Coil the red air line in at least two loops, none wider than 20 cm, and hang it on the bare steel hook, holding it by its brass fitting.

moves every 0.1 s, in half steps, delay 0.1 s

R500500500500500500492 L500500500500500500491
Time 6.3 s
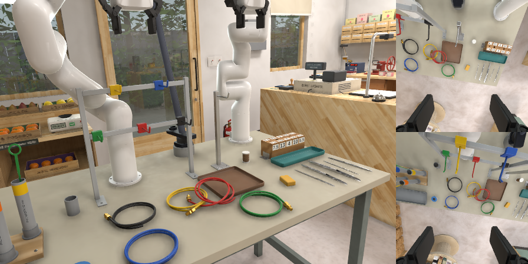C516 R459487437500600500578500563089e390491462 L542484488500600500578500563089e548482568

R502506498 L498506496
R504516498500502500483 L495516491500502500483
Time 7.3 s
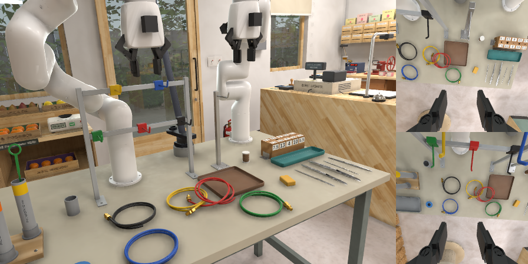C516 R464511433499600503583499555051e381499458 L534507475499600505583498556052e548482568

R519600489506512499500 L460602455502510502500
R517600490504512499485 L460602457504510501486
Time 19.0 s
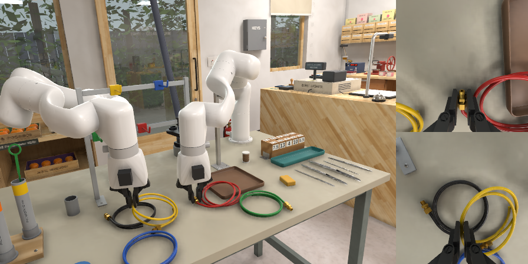C516 R446601425498599515599500512006e357522470 L490613449498600506595500530015e533515536

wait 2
L500492500
L502484500
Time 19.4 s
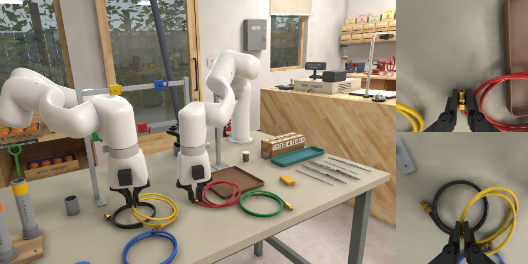C516 R446601425498599515599500512006e357522470 L490613449498600506595500530015e533515536

L504466498
L506454497
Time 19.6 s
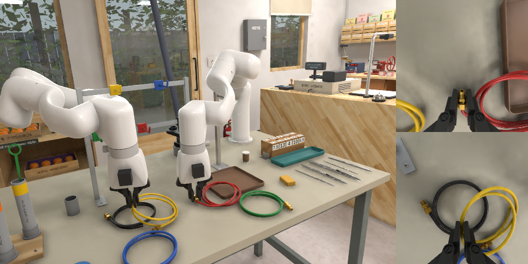C516 R446601425498599515599500512006e357522470 L490611448498600506595500530015e534515536

L506438497
L506432499
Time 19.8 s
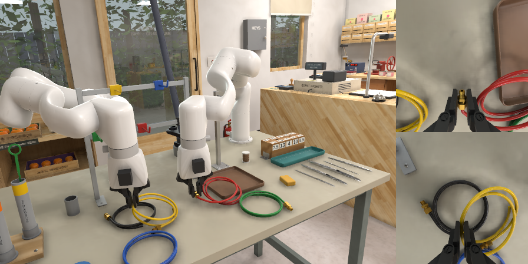C516 R446601425498599515599500512006e357522470 L490606448498600506595500530015e534513537

L506434499
L506444501
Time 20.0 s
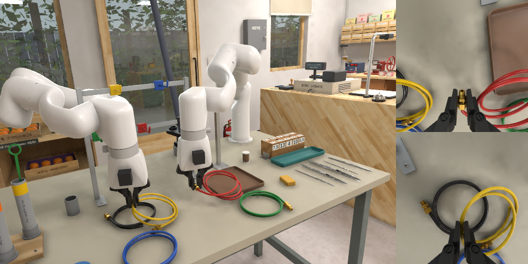C516 R446601425498599515599500512006e357522470 L491599448498600506595500530015e535510538

L504458501
L502472500
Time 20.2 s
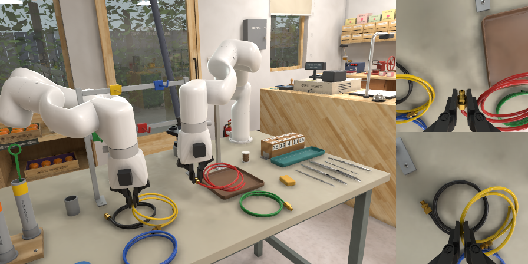C516 R446601425498599515599500512006e357522470 L492594448498600506595500530015e535508540

L502486500
hold
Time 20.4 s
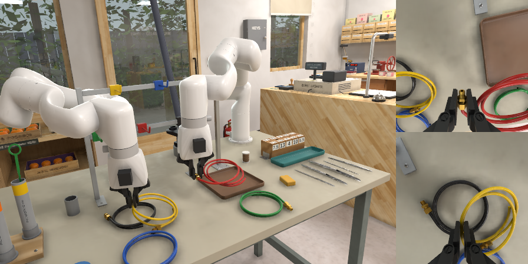C516 R446601425498599515599500512006e357522470 L492592448498600506595500530015e535507540

hold
hold
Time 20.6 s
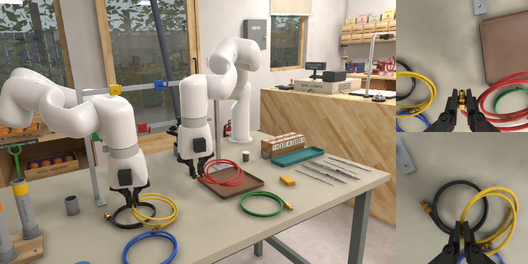C516 R446601425498599515599500512006e357522470 L492591448498600506595500530015e536507540

hold
L500496498500496500500
L502490498500490500500
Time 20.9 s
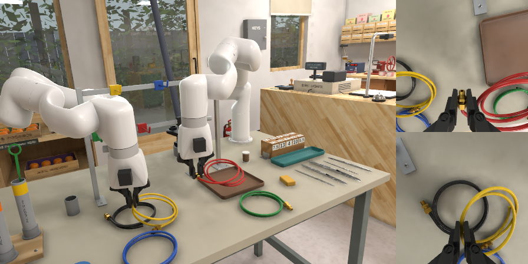C516 R446601425498599515599500512006e357522470 L492591448498600506595500530015e536507540

L507482493500482498500
L511474493500474498500
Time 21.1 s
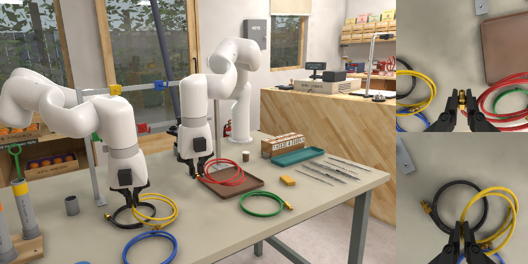C516 R446601425498599515599500512006e357522470 L492591448498600506594500533015e535507540

L515466490500466498500e493494505
L521460491502460498500
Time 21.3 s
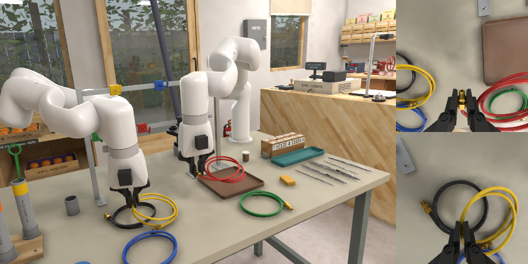C516 R446601425498599515599500512006e357522470 L493589447498600506592499540015e535507540

L523460493502458498500
L529460494502458498500
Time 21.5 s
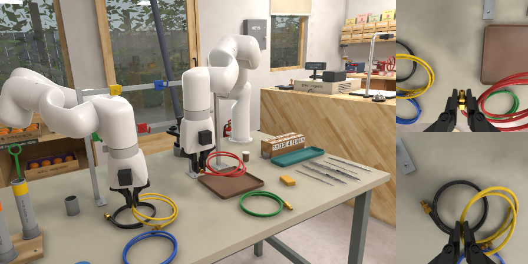C516 R446601425498599515599500512006e357522470 L495585447498600506586499552015e535506541

R502500502 L530462498502458500500
R507500505500498500500 L536462499504458499500
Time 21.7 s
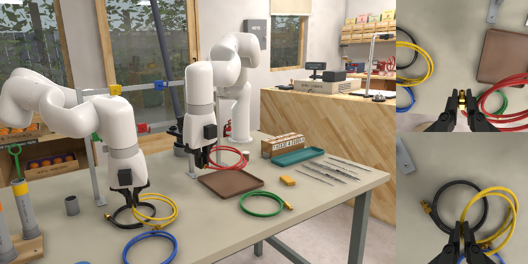C516 R446601425498599515599500512006e357522470 L497581446498600506577498564015e535505542

R514500512 L538462501504458499500
R518500518500496500500e502504488 L541466503506458497500
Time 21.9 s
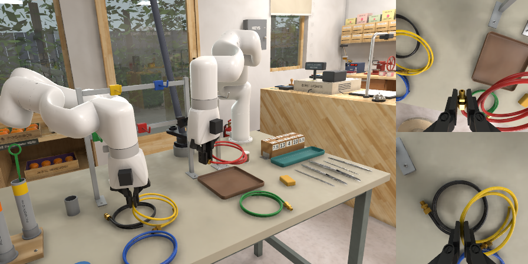C516 R446601426498599515599500512006e357522470 L501577446497600506567497574015e536504543

R525500521500496500500 L543466506506458499500
R527502523500496500500 L545464508504458499500
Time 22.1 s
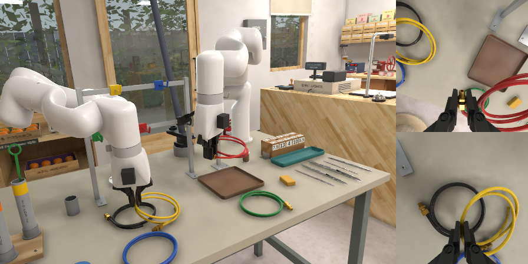C516 R448601427498599515599500513006e357522469 L504574446497600508556496583015e537503543

R529502524500496500500 L550466510506458499500
R529504524500494498500 L548470514508460499500
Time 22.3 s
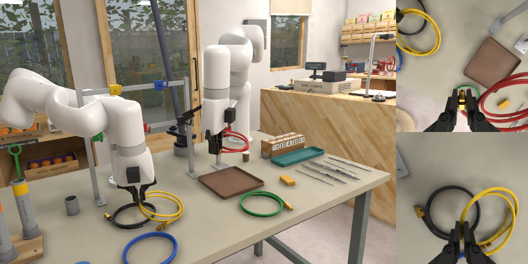C516 R450601429498599515599500515006e358522467 L509570447496600508544494590015e539501544

R529504524 L552470513508460499500
R527506525500496500500 L554468515508458501500
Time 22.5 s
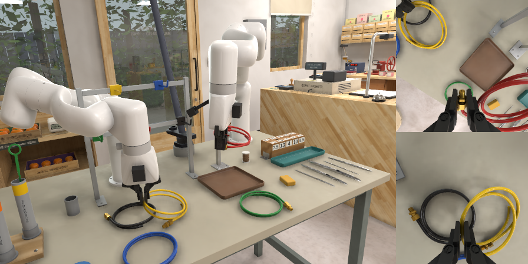C516 R453601432497599515599500516006e359521466 L513568448495599510531492595015e540500545

R523508523500496500500 L551472518510460503500
R523510521e511504478 L553476519512460500500
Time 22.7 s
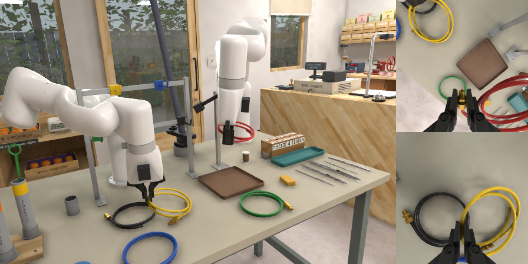C516 R456602434497599514598500518006e360521464 L519564449493599511517490598015e542498547

R523512521500496498500e509506479 L555472519512460500500
R525512521500496500500e513504476 L551474522512460502500
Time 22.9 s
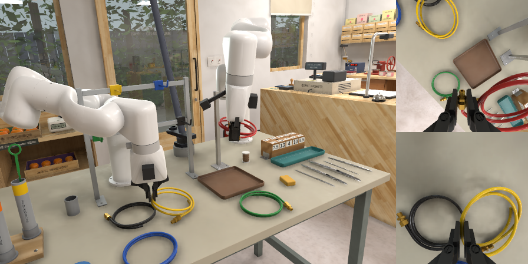C516 R458603436497599514598500519006e361521462 L524562451491599514504486599015e544497548

R523512521500496500500 L552478526514460502500
R523512521500496500500 L552478526516460502500
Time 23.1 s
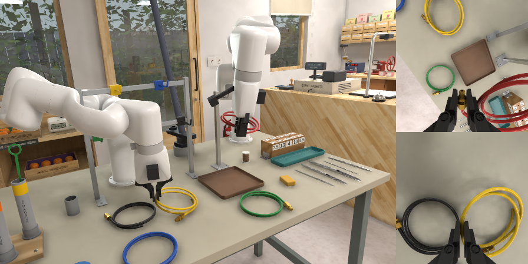C516 R461604438497599514598500520006e362521460 L529559453488598516491482598015e546496549

R519514520 L548480526521462503500
R516514516 L544480527521464503500
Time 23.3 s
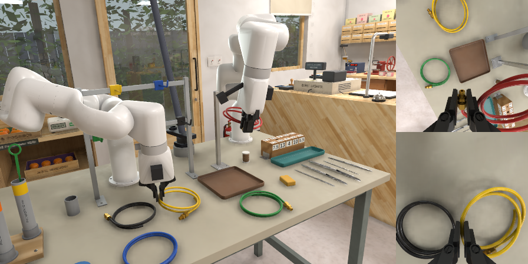C516 R463605440497599515598500522006e364521457 L534557456485597520477477595015e548495549

R514516512 L542484527523464503500
R514516512 L538486529525466505500
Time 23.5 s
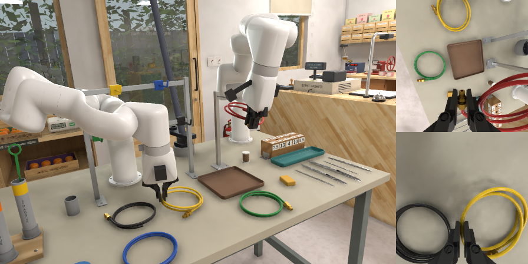C516 R464607442497599514598500522006e365521456 L538555458481595524466471590015e550496549

R511516511 L532486528525466505500
R509516509500498498500 L528488531527468507500
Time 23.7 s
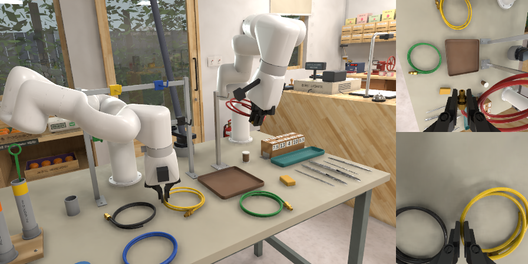C516 R466608443497599515598500522006e366521454 L542554461477593529456464583015e552497548

R507516509 L518490530529472508500
R507514509 L510496533532474510500
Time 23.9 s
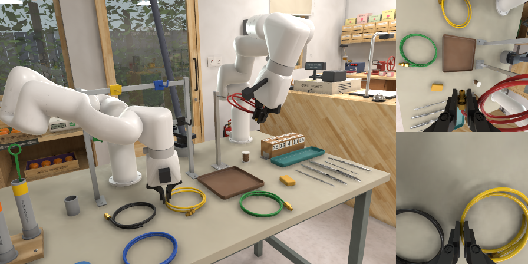C516 R467610444497599514597500522006e367521453 L545552464472590533448457574015e554498547

R505508505 L499498536532480512500
R502506504 L487502542530484512500
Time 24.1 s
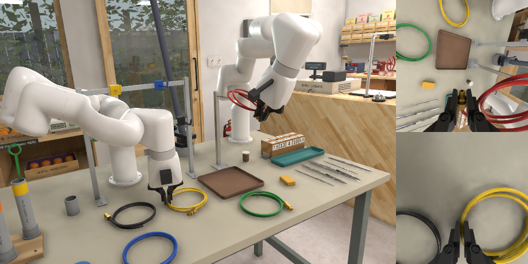C516 R467611445497599514597499523006e368521452 L546552467466586539444448564015e556500545

R502502502 L474510552528492516500
L465514559524496517500
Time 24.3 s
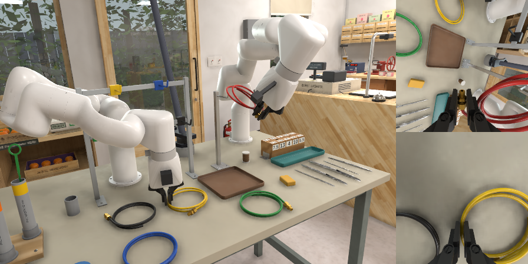C516 R468612445497599514597499523006e368521452 L545552471460580546442440555015e557502544

L460518562523498519500
L456524564523500519500e490478519
